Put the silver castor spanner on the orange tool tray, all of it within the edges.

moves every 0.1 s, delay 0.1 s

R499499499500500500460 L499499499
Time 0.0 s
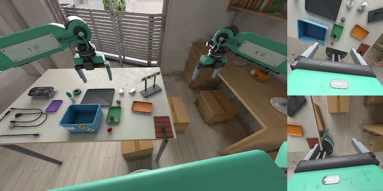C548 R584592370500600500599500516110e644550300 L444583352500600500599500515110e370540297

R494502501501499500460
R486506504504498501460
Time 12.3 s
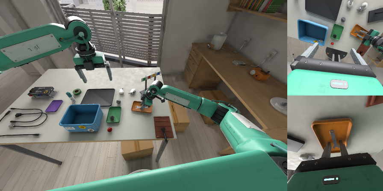C548 R495655368457590502497500400028e600610321 L444583352500600500599500515110e371540297

R500467500
R500461500
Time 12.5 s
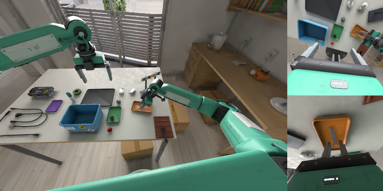C548 R495651368457590502497500400028e600609322 L444583352500600500599500515110e371540297

R500460499
R501465499
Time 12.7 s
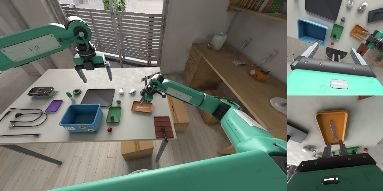C548 R495641368457590502497501400028e601604325 L444583352500600500599500515110e371540297

R500474500
R500485500
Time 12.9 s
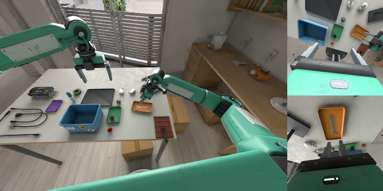C548 R495634368457590502497501400028e601601326 L444583352500600500599500515110e371540297

R500493499
hold
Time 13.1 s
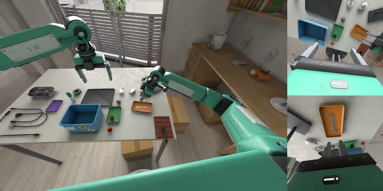C548 R495631368457590502497500400028e600601326 L444583352500600500599500515110e371540297

hold
hold
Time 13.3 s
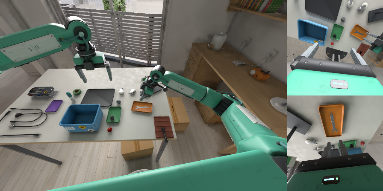C548 R495631368457590502497500400028e600601326 L444583352500600500599500515110e371540297

hold
hold
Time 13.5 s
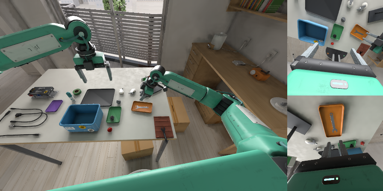C548 R495631368457590502497500400028e600601326 L444583352500600500599500515110e371540297

hold
hold
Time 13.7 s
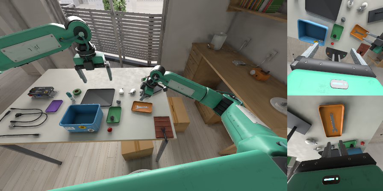C548 R495631368457590502497500400028e600601326 L444583352500600500599500515110e371540297

hold
hold
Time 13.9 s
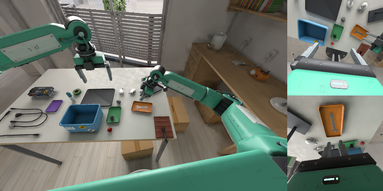C548 R495631368457590502497500400028e600601326 L444583352500600500599500515110e371540297

done
